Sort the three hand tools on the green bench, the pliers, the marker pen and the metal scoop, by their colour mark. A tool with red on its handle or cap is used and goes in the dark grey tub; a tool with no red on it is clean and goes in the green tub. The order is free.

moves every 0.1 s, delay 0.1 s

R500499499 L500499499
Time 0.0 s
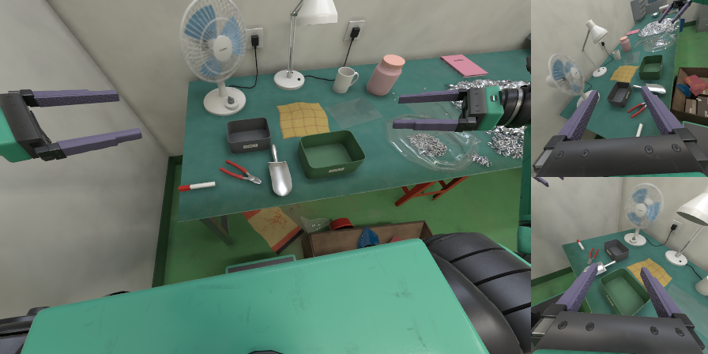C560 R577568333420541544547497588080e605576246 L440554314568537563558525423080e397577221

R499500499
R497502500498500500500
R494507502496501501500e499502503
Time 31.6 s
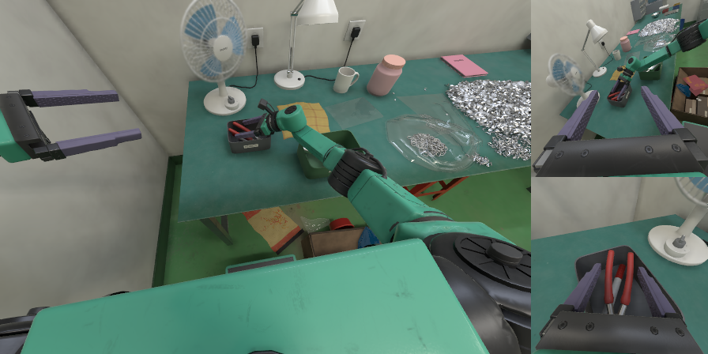C560 R476630381418550529533500594068e550582298 L440554314568537563558525423080e397578221

R501492498
R502481498
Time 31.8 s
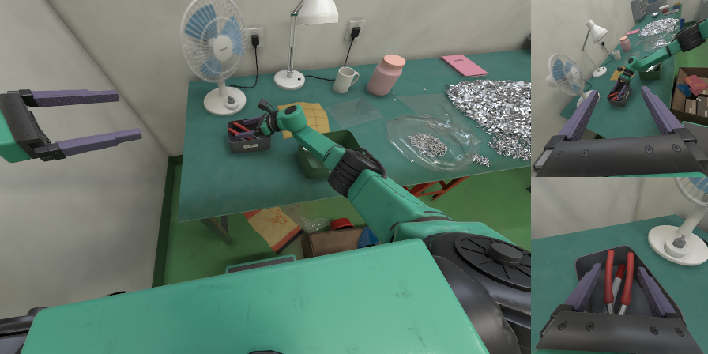C560 R476630381418550529533500594068e550582298 L440554314568537563558525423080e397577221

R505470496
R510461491500500498500
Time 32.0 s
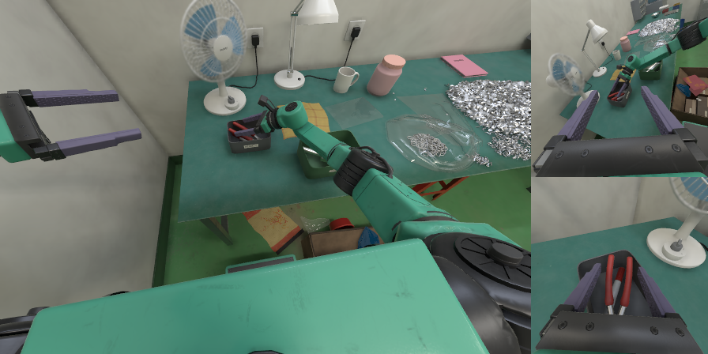C560 R477625381419550529533500594068e554581298 L440554314568537563558525423080e397577220

R517458485498499495500
R524460479496499490500
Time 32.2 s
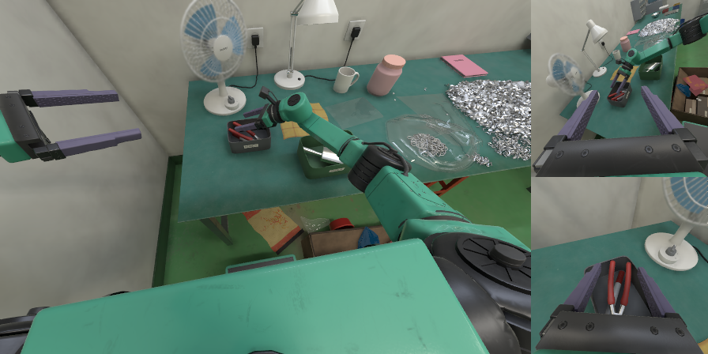C560 R479617378420552529534499594068e561579299 L440554314568537563558525423080e397578220

R529466474495499486500
R531472472494500485500
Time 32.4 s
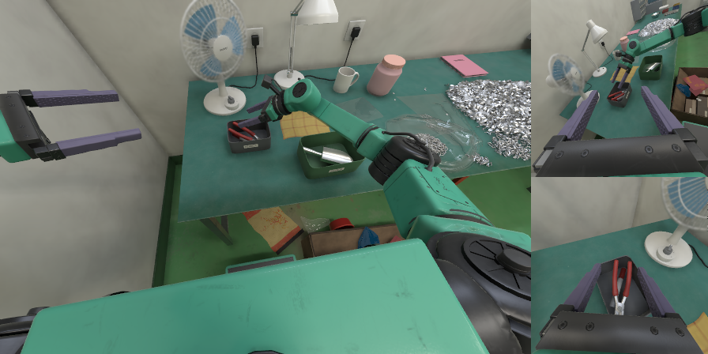C560 R484609374424559527534499594068e570573299 L440554314568537563558525423080e397578220

R530478474494500487500
R526483478495499490500
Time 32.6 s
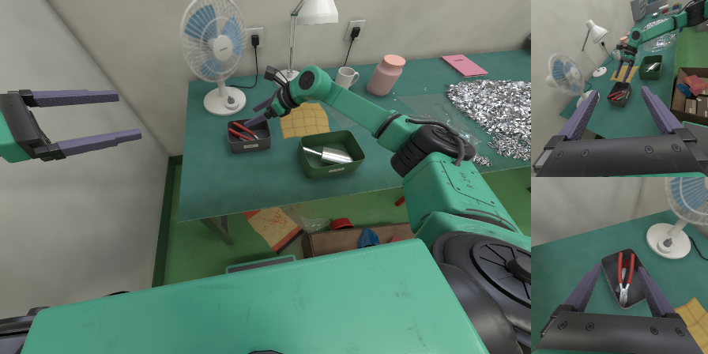C560 R489605370430566526534499594068e577566299 L440554314568537563558525423080e397578221

R518488485497499493500
R509494493
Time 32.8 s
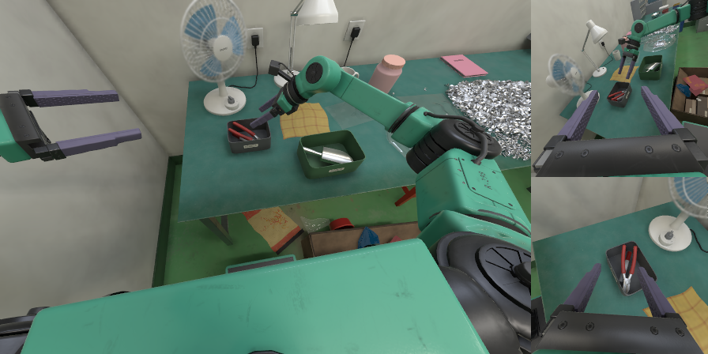C560 R495600364436573523534500594068e582561297 L440554314568537563558525423080e397578221

hold
hold
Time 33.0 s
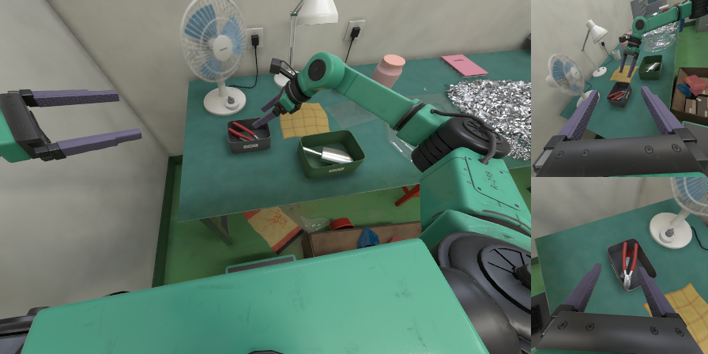C560 R496600363437574523534500594068e583560297 L440554314568537563558525423080e397577221

R500499499
hold
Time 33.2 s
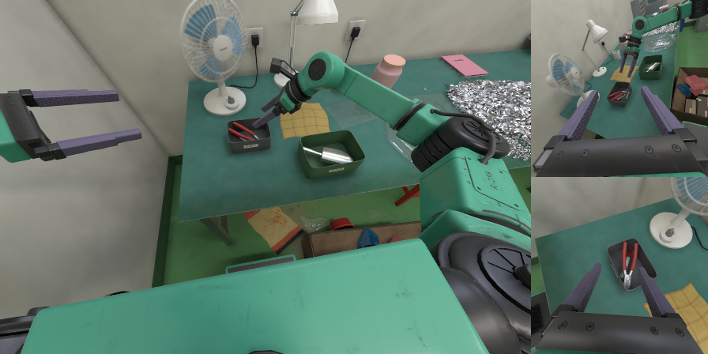C560 R496600363437574523533500594068e583560297 L440554314568537563558525423080e397577221

hold
R500499498
hold
R500499499
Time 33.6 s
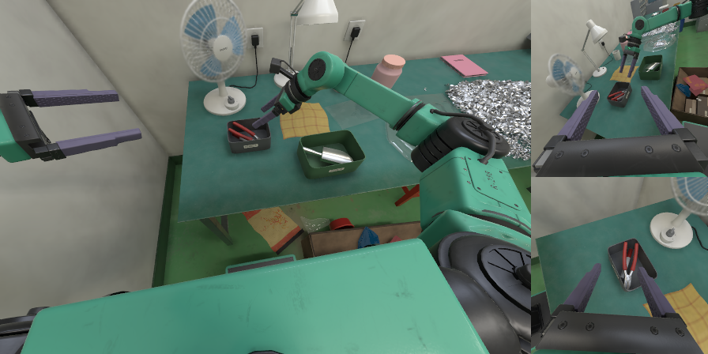C560 R496600363437574522533500594068e583560297 L440554314568537563558525423080e397577221

hold
hold
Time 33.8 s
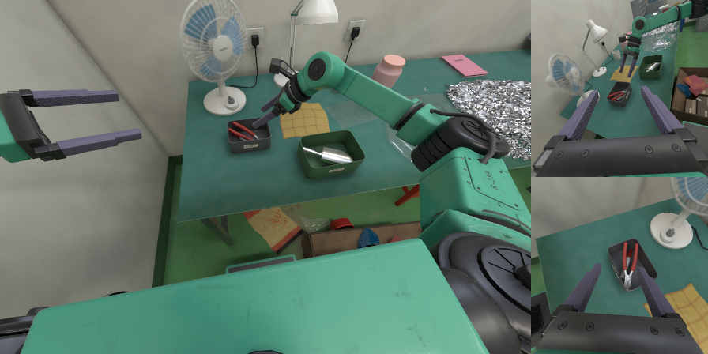C560 R496600363437574522533500594068e583560297 L440554314568537563558525423080e397577221

hold
hold
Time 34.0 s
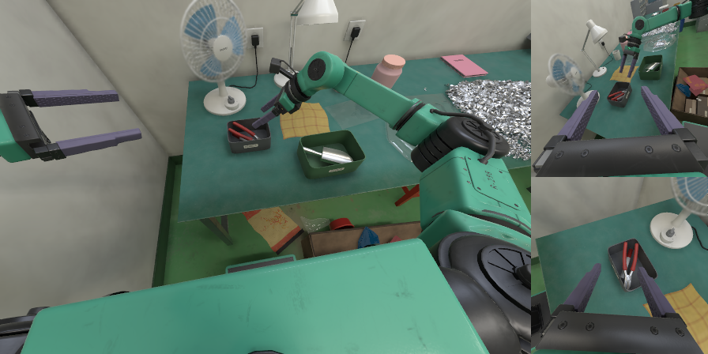C560 R496600363437574522533500594068e583560297 L440554314568537563558525423080e397577221

hold
hold
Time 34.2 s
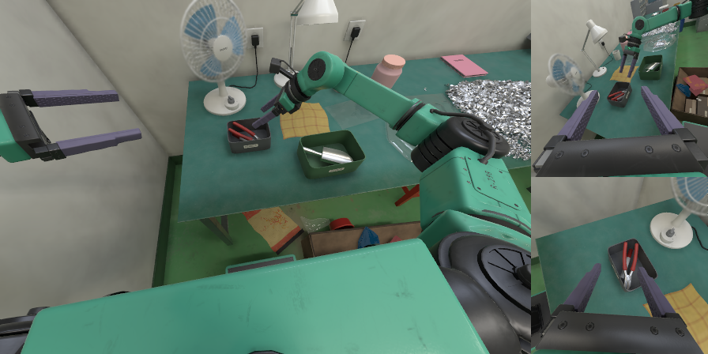C560 R496600363437574522533500594068e583560297 L440554314568537563558525423080e397577221

hold
hold
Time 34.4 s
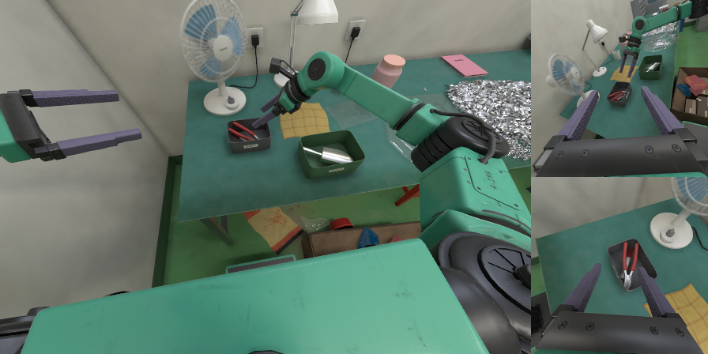C560 R496600363437574522533500594068e583560297 L440554314568537563558525423080e397577221

done
